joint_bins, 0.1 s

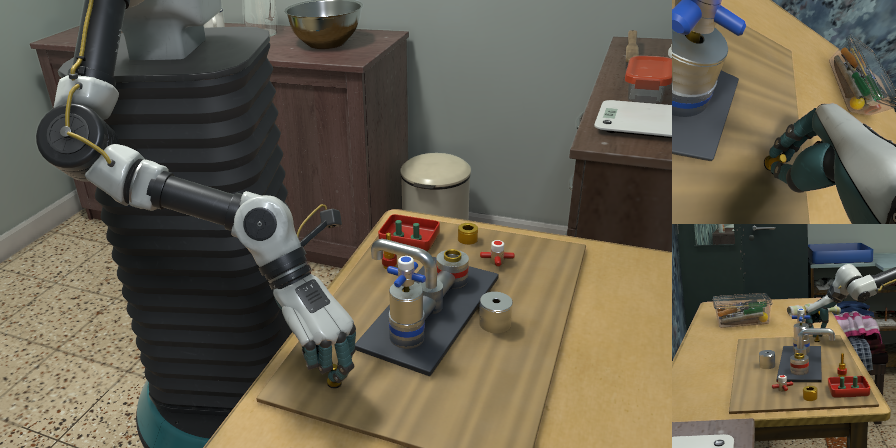R joints -14 42 86 12 -47 54, 358 -551 41, 0 0 -100, 76 -65 0, 3, tips 14 37 125, 25 53 126, 7 57 125, -10 40 64, -21 39 58. Torso joints 410. Base. Camera 512 -1253 682, -16 85 -50, 99 15 -7

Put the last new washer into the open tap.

125 133 134 131 125 132 0 128 128 128 128 128 128 128 128 128 128 128 128 128 128 128 128 128 128 128
